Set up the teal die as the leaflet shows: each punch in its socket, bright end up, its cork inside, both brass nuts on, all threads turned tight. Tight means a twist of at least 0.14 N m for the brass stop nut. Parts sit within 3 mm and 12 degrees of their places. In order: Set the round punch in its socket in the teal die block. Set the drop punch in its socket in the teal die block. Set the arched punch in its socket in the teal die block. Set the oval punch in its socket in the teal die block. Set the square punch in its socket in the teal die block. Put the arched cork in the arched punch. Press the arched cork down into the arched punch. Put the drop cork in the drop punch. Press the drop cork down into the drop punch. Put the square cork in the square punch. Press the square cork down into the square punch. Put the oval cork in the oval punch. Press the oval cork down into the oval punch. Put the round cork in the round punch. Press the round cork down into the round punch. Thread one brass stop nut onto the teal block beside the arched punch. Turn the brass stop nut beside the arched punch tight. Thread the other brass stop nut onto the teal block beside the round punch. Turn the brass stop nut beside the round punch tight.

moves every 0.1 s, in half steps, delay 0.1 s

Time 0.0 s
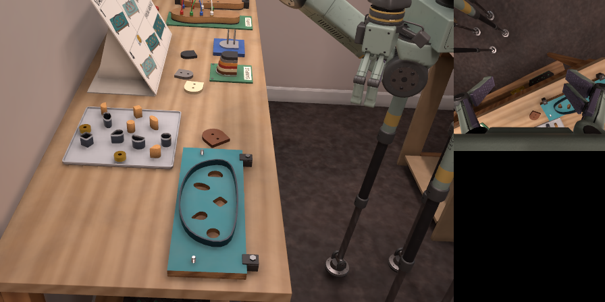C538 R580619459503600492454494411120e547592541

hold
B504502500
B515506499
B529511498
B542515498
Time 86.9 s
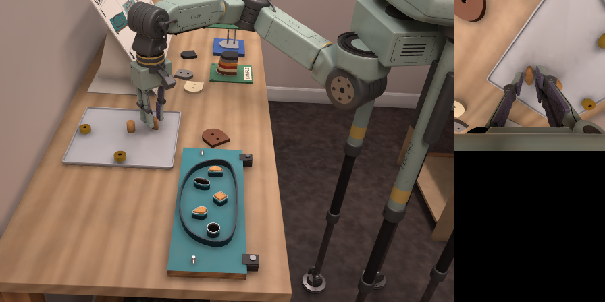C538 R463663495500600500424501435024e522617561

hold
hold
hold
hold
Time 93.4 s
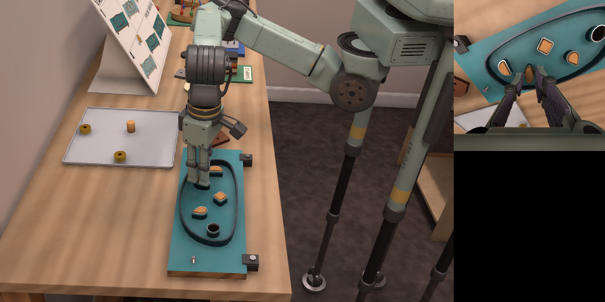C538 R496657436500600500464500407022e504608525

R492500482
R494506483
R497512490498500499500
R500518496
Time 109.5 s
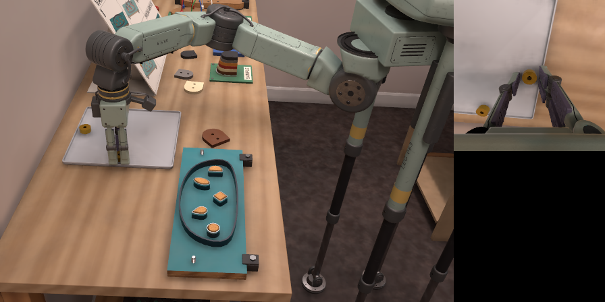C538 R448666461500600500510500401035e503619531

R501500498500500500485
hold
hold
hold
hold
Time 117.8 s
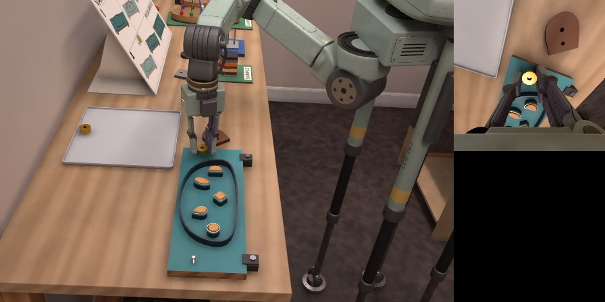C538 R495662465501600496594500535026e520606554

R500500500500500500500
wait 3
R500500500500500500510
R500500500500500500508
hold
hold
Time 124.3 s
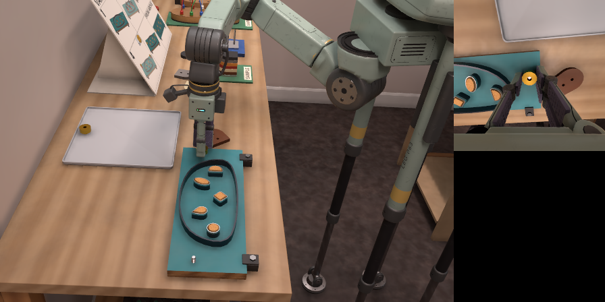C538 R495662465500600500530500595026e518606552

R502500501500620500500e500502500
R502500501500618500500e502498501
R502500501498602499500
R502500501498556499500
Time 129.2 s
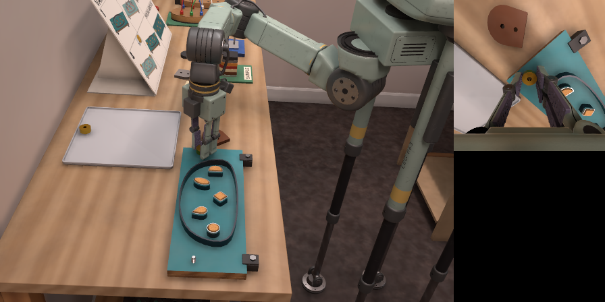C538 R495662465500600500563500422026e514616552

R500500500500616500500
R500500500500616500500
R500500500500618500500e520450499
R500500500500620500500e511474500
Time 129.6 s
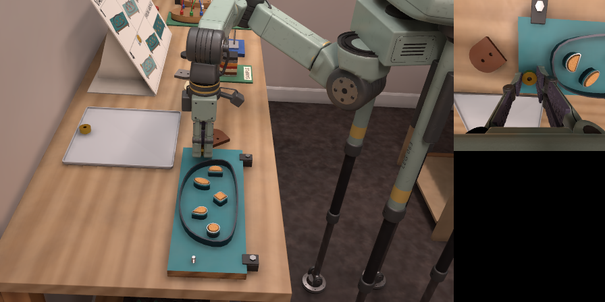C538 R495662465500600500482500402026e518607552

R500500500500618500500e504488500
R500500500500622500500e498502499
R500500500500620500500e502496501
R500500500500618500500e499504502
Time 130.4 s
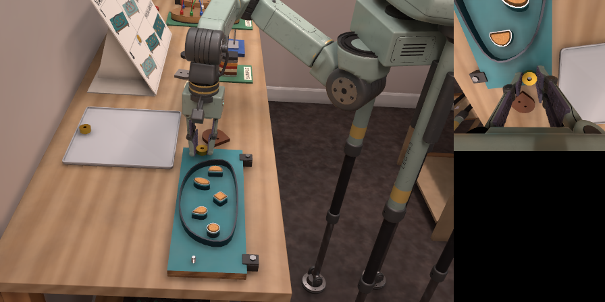C538 R495663465500600500406500534026e519605552

R502500501500620500500e502498501
R502500501500620500500e497508501
R502500501500622500500e504494501
R502500501498620499500e501502503
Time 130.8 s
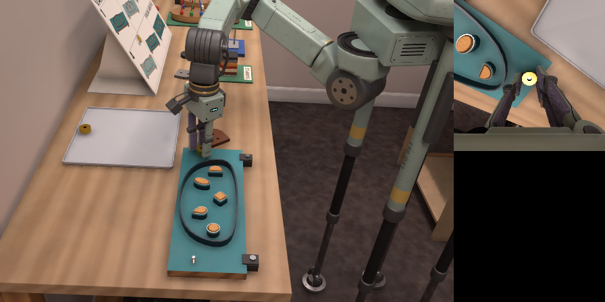C538 R495663465500600500467500594026e519605552

R502500501498618499500e504496501
R502500501499618497500e499504502
R502500501501618498500e497506501
R502500501500616500500e497506501
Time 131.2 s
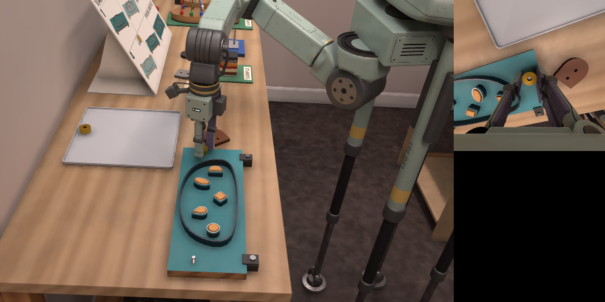C538 R495663465500600500551500586026e519606552

R502500501500614500500
R502500501500580500500
R502500501500536500500
hold
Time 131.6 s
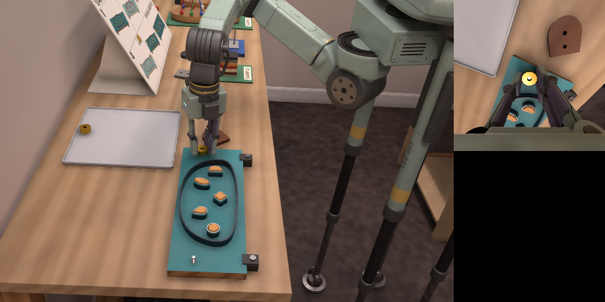C538 R495663465499600500594501535026e520602552

hold
R502500501500498500510
R502500501500498500508
hold
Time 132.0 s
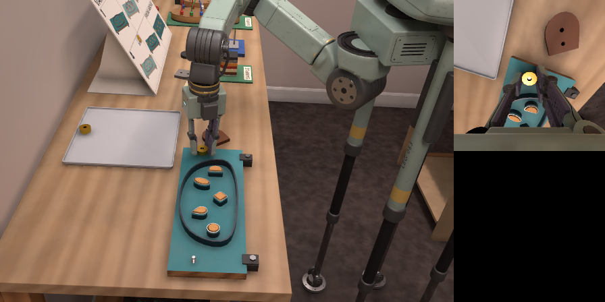C538 R495663465499600500594501535027e520602552

hold
R500500500500484500500e493516502
R500500500500442500500
R500500500500406500500
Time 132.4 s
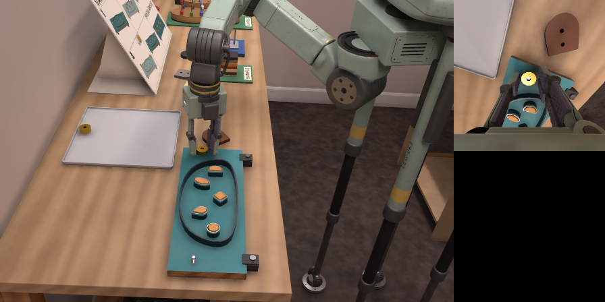C538 R495663465499600500590501543034e519605552

R498500499500390500500
R501500498500388500500
R500500500500390500500e482544495
R500500500500390500500
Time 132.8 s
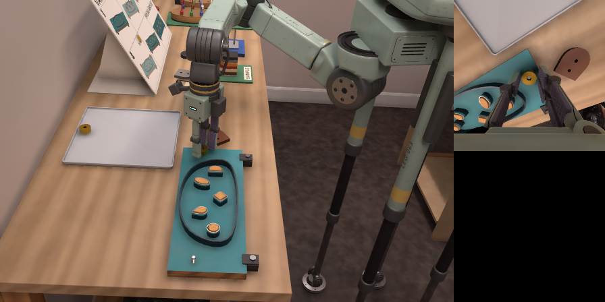C538 R495663465500600499541501591034e516612553

R500500500500390500500e497508497
R500500500502388501500
R500500500502390501500e501490498
R500500500500388500500e500498500
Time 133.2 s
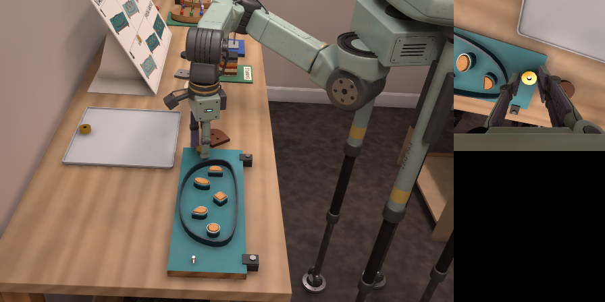C538 R495662465500600500453500588034e515616552

R500500500500390500500e502494501
R500500500500388500500e502496501
R500500500500388500500e498504499
R500500500500388500500e500500500
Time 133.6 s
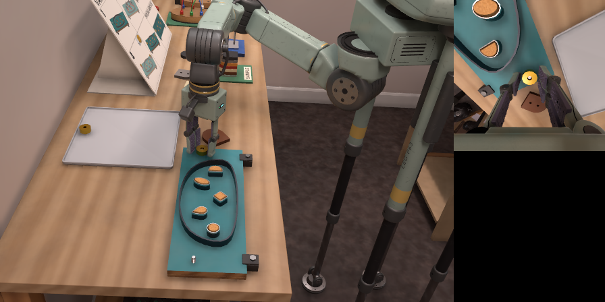C538 R495662465500600500404500527034e515616552

R500500500500390500500
R500500500500390500500e500500500
R500502500500390500500e502496501
R500500500500404500500
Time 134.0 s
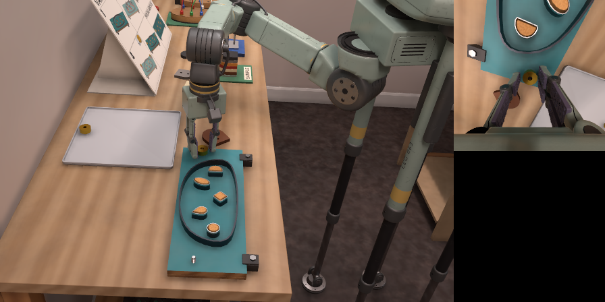C538 R495663465500600500409500458034e514616552

R500500500500446500500
hold
hold
R500500500500500500486
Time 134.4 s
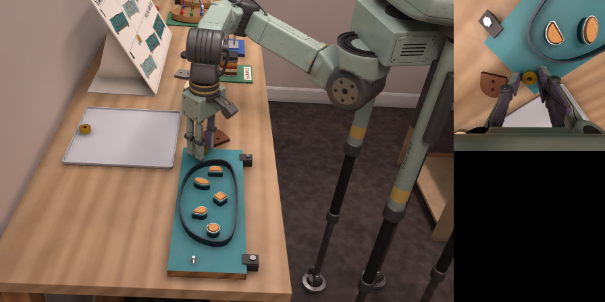C538 R495663465500600500436500423034e514617552

hold
hold
hold
hold
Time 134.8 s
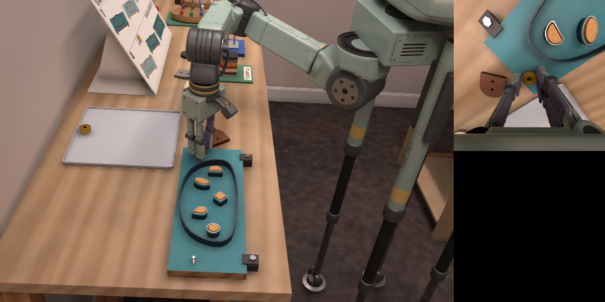C538 R495663465500600500436500423026e514617552

hold
R502500501500504500500
R502500501500538500492
R502500501501580498500
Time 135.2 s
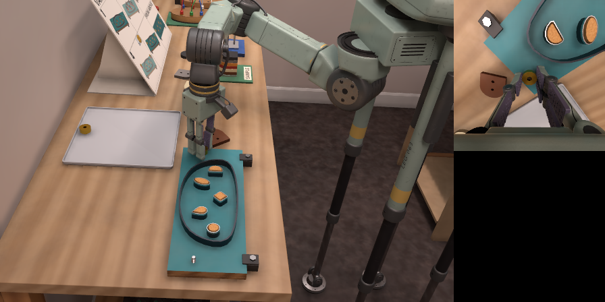C538 R495663465500600500433500426026e514616552

R502500501501604498500
R502500501500612500500
R502500501500614500500
R502500501501612498500
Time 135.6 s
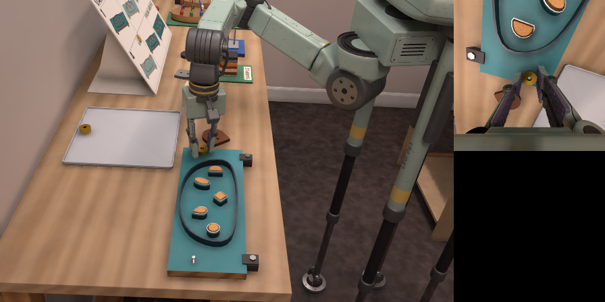C538 R495663465500600500400500490026e518608552

R502500501501614498500e507482498
R502500501500614500500e503494499
R502500501500614500500e497506501
R502500501500614500500e502496501
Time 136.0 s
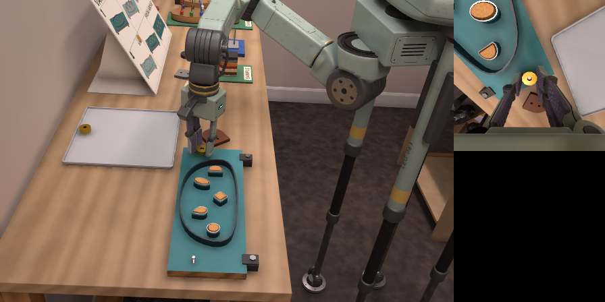C538 R495663465500600500425500567026e519606552

R502500501501612498500e498504499
R502500501500614500500e502496501
R502500501500612500500e499504502
R502500501500610500500e502496501
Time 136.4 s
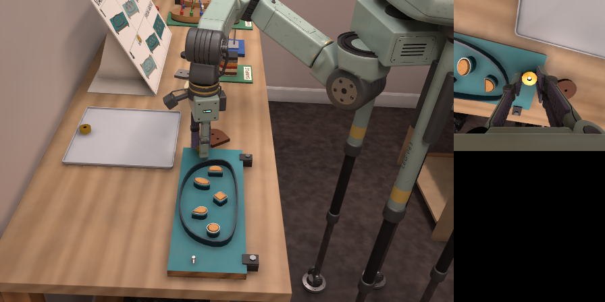C538 R495663465500600500498500600026e519606552

R502500501498594499500e500504500
R502500501498574499500e497510501
R502500501498554499500
R502500501500538500500
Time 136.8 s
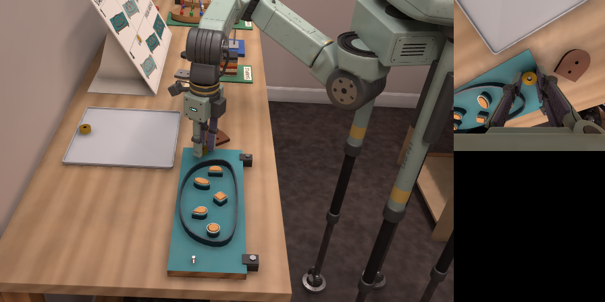C538 R495663465500600500556501583026e519606552

R502500501501524498500
hold
hold
R502500501500502500510
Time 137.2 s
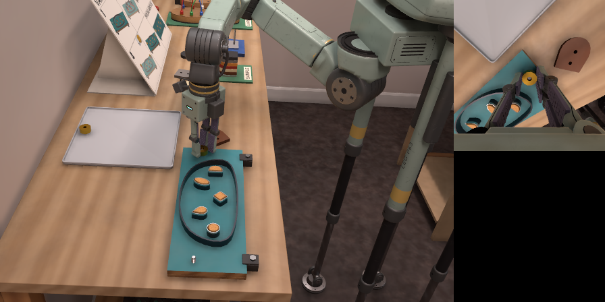C538 R495663465500600500566500575026e519605552

hold
hold
hold
hold
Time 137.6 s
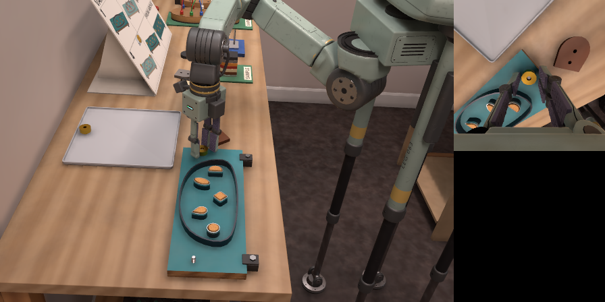C538 R495663465500600499567501574036e519605552

R500494500
R500484500
R496470500500496500500
R486458503500490500500
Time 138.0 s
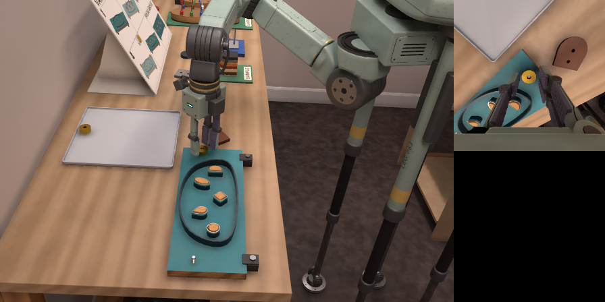C538 R495659465500600500566500575036e520604552

R460452510500474500500
R433456519500454500500
R401470529500430500500
R380486533500414500500
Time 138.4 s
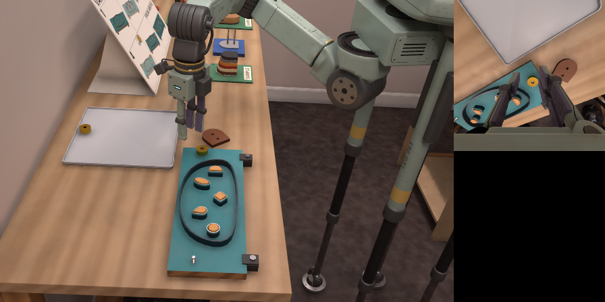C538 R482650469500600499539501592036e517606551

R365496538500406500500
R360502541501402503500
R363504540501402503500
R365504538501404503500
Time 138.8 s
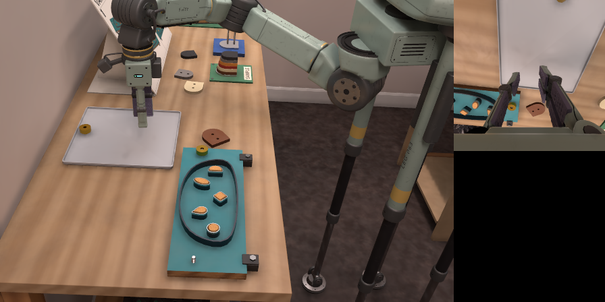C538 R453650477502600499470501595036e510613543

R373512535501410503500e472504440
R378520535500414504500e471496431
R396530531500428504500
R426540521500450504500
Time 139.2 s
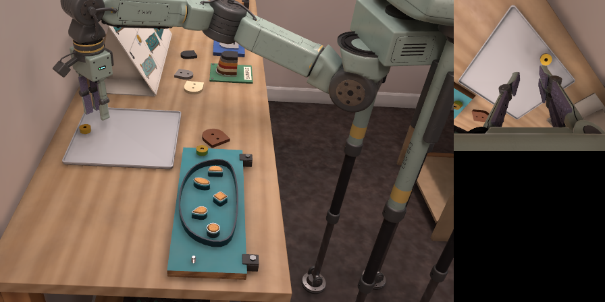C538 R430653484502600500424502565036e504614532

R459540512500470504500
R481532504
R496520500
R498510499
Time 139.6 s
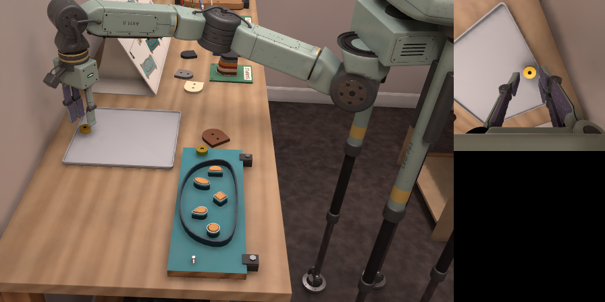C538 R423661486501600500414501550036e501618526

hold
R498500499500500500500
R500500500
hold
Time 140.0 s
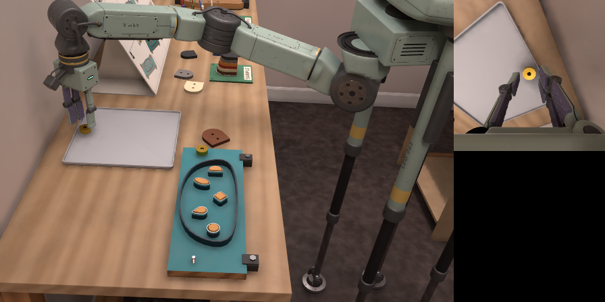C538 R422661486501600500414501550036e501618526

hold
R500504500
R500512500
R498518499500498500500
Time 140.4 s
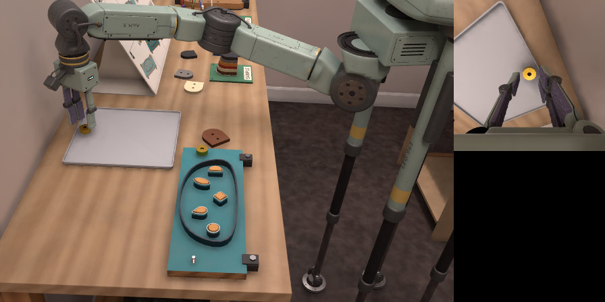C538 R422662486500600500414500550036e501619526

R499520497
R501516498
R502510501
R500504500
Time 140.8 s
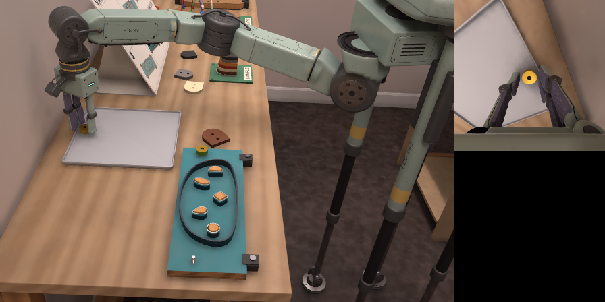C538 R422665486500600500413501550036e501620527

R500502500
hold
R500500500
R500500500500500500485
hold
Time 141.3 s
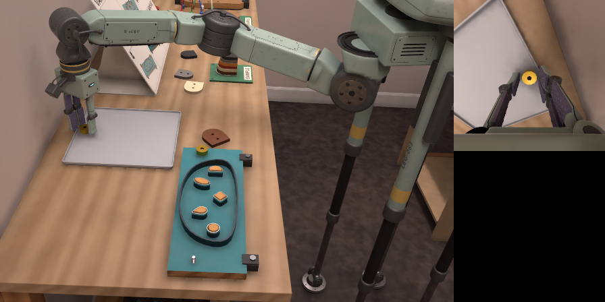C538 R422666486500600500413501550036e501620527

hold
hold
hold
hold
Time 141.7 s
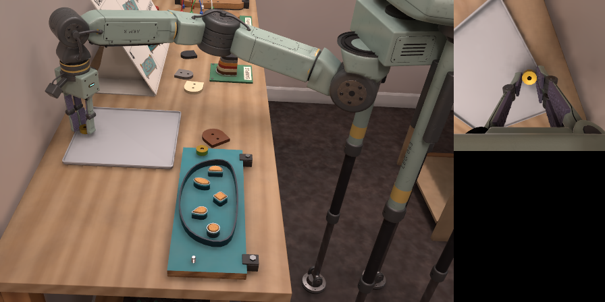C538 R422666486501600500413501549026e501620527

R500500500500500500492
R500492500
R500482500
R501464498
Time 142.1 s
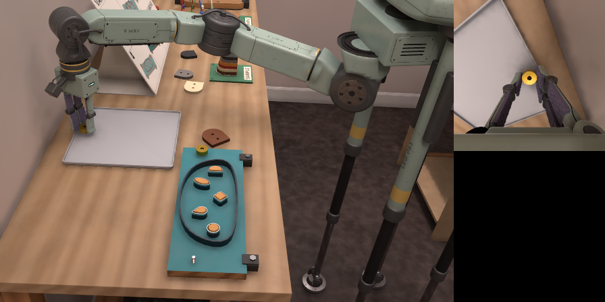C538 R422664486500600500413501550026e501620527

R501448496499498502500
R509436486500488506500
R520432469499474515500
R536444445501452526500
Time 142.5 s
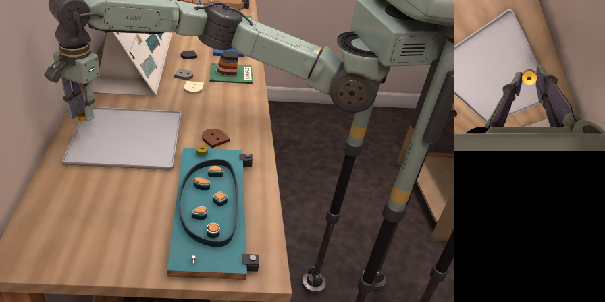C538 R424652483495600499409496541026e503613527

R549464422502432535500
R562482406505420543500
R568490395507412548500
R571496392511410545500e511512532
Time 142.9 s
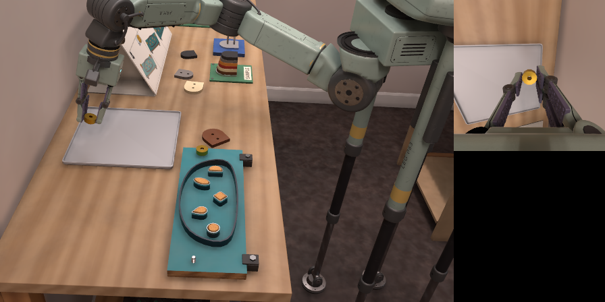C538 R436646464467594493407466487026e509611539

R572500390515410538500
R572502390521414529500
R574500389526414523500
R574500391530416518500
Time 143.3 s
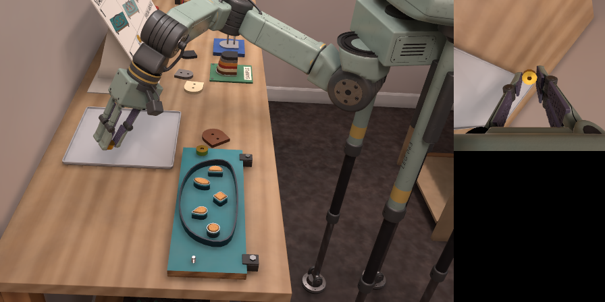C538 R452646441454587480444455430026e508611537

R572500395530416516500
R575500394532414510500
R573500397532416506500
R576500392537414497500
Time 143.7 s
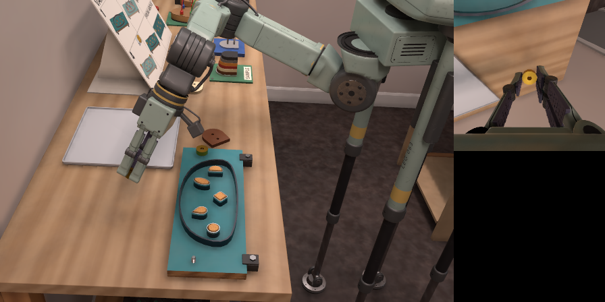C538 R468646418462589474501472404026e503608522

R575502394542412490500
R577502394544410485500
R575502400541412482500
R569506409538418480500
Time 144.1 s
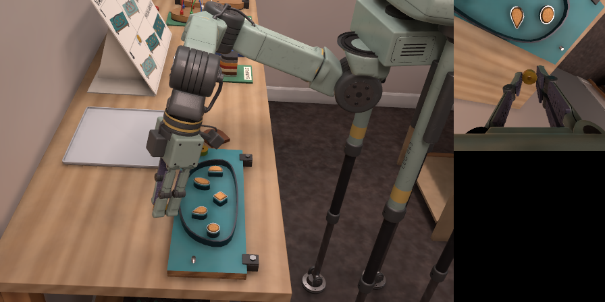C538 R483647396486598486560497420026e502606492

R557516423531430482500
R539526449518452487500
R520534471509474493500
R506534490503488497500
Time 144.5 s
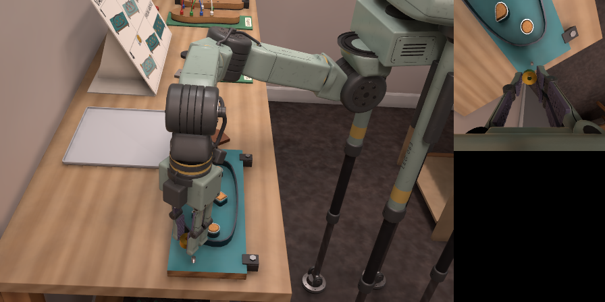C538 R492652384499600499585500447026e505610472

R501528496
R500516500500500500500
R500508500
hold
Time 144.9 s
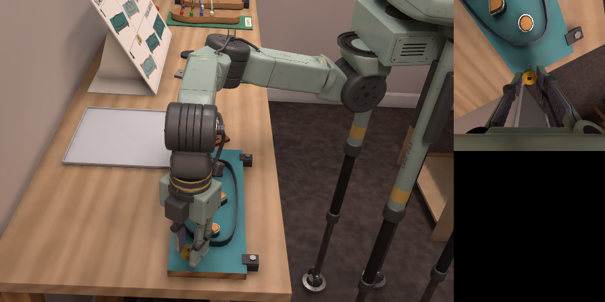C538 R493656383500600500586500449026e504612471

hold
hold
R501500503
R502502505
R504506506
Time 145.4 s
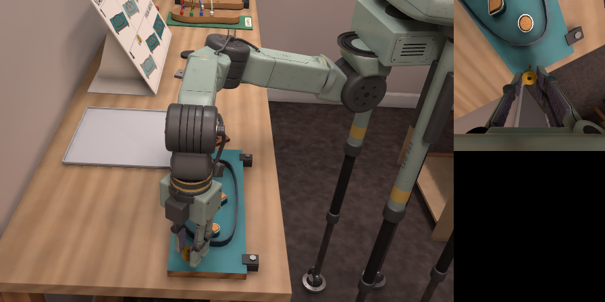C538 R493656384499600500586500449026e504612472

R506506507502500501500
R506506507
R505506508
R503508508
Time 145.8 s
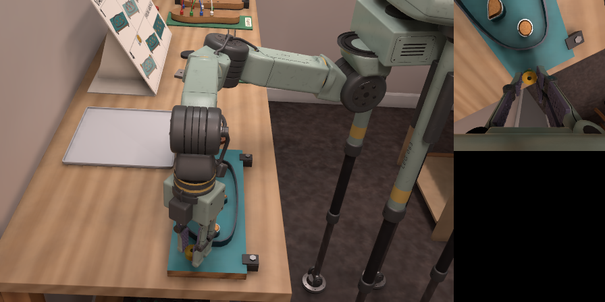C538 R494658385499600501586501449026e503613473

R503508503
R502510501
R500510500
R499510502
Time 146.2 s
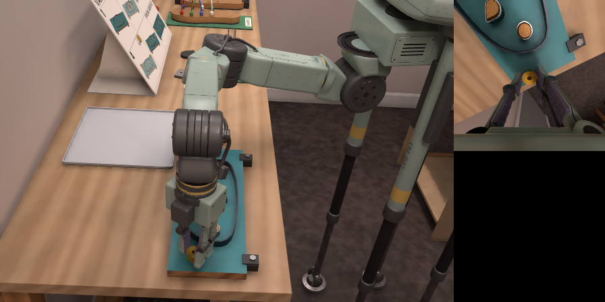C538 R494660386499600501586501449026e503613474

R500510500
R500510500
hold
hold
